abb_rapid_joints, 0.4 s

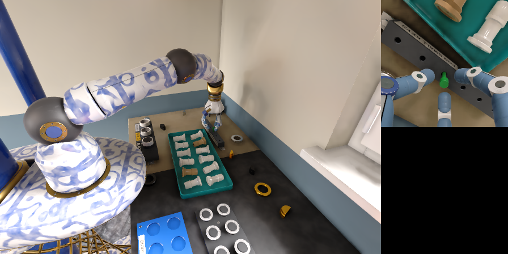R joints -20 73 44 58 -47 64 -48, 534 386 843, 0 0 -100, -32 95 0, 30, tips 0 -23 146, 20 11 146, -20 11 147. Torso joints 582. Base. Camera 323 -418 1354, 10 84 -53, 99 -13 -3
MoveAbsJ [-19.8,73.1,43.5,58.3,-47.2,63.7,-48.1], vmax, fine, tool0;
g_MoveTo 29.8;
Set_thumb [0.0,-22.9,146.4];
Set_index [20.1,11.3,146.4];
Set_middle [-19.6,11.4,146.7];
Set_torso [581.8];
Set_base [0.0,0.0,0.0];

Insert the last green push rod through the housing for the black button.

MoveAbsJ [-19.9,73.5,43.4,58.2,-47.3,63.3,-48.1], vmax, fine, tool0;
g_MoveTo 29.6;
Set_thumb [0.0,-22.0,146.3];
Set_index [19.2,10.8,146.3];
Set_middle [-18.2,10.4,146.7];
Set_base [0.0,0.3,0.0];
